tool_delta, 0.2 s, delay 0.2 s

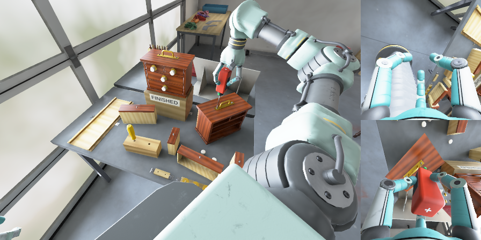R 200 357 566, -3 100 1, -70 -3 72, 36, tips 0 -18 145, 26 15 146, -26 14 145. L -451 460 39, -7 95 30, -55 -29 78, 43, tips 0 30 147, 26 -15 147, -26 -15 147. Base. Head -40 47. Camera 1510, 0 73 68, 100 0 0

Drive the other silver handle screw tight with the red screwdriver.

R500500502500500500485t499504498i473494488m530494487 L500500500500500500499t500500500i500500500m500500500 B500500500 E500500
